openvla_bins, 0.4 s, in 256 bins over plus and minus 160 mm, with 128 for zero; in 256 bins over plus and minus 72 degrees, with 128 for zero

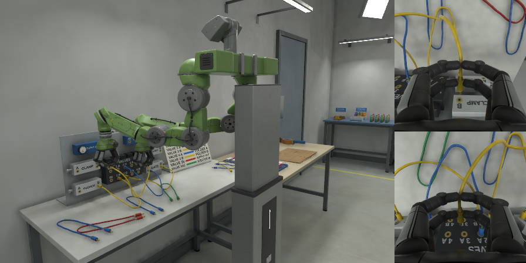R -297 198 1514, 2 99 15, -64 13 -76, 0, tips 19 -7 131, 18 7 131, -18 11 129, -18 -12 130. L -443 176 1339, 2 99 16, -65 14 -75, 0, tips 19 8 131, 18 -7 132, -18 -10 129, -18 12 129. Base. Camera 578, -2 -99 -16

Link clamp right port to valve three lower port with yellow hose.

115 149 140 115 126 142 0 128 128 128 128 128 128 128 128 128 128 128 128 105 145 148 128 129 129 1 128 128 128 128 128 128 128 128 128 128 128 128 128 128 128
